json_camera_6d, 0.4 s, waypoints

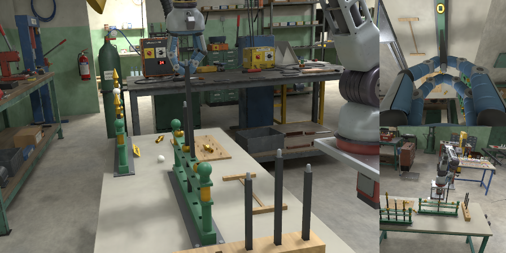R -10 -154 891, 1 91 42, -98 9 -17, 5, tips 19 -9 145, 18 12 145, -18 5 145, -18 -4 145. Base. Camera 505, -5 -96 -26
{"arm": {"position": [-0.010, -0.154, 0.891], "rotation": [0.197, 0.410, -0.891, -0.980, 0.095, -0.173], "gripper": 0.005, "thumb": [0.019, -0.009, 0.145], "index": [0.018, 0.012, 0.145], "middle": [-0.018, 0.005, 0.145], "ring": [-0.018, -0.004, 0.145]}, "base": [0.000, 0.000, 0.000]}

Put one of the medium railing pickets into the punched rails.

{"arm": {"position": [-0.013, -0.147, 0.892], "rotation": [0.191, 0.415, -0.890, -0.981, 0.097, -0.166], "gripper": 0.000, "thumb": [0.019, 0.023, 0.123], "index": [0.018, -0.035, 0.107], "middle": [-0.018, -0.039, 0.106], "ring": [-0.018, 0.041, 0.104]}, "base": [0.000, 0.000, 0.000]}
